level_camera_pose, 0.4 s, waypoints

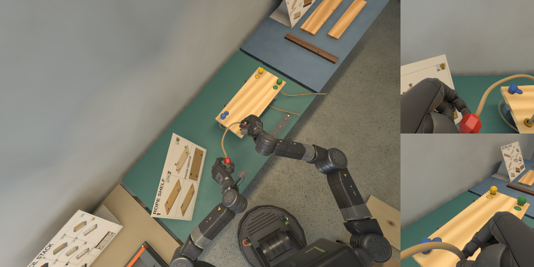R 75 1021 382, -53 82 24, 33 -6 94, 0, tips 14 38 126, 16 54 126, 7 45 63, -10 43 56, -22 42 51. L -4 964 183, 32 77 56, 86 0 -50, 15, tips 15 -27 124, 15 -69 125, 6 -45 63, -10 -43 56, -22 -41 51. Base. Camera 2162, -12 94 32, 99 13 0
R519755345447582524533494594000t500500500i500500500m500500500r500500500l500500500 L499741296532577556586500450015t500500500i500500500m500500500r500500500l500500500 B500500500

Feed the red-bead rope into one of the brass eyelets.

R520775347t504532486i506471487m500499501l500500501 L500752297532577556586500450000t502476492i504525492m500500501
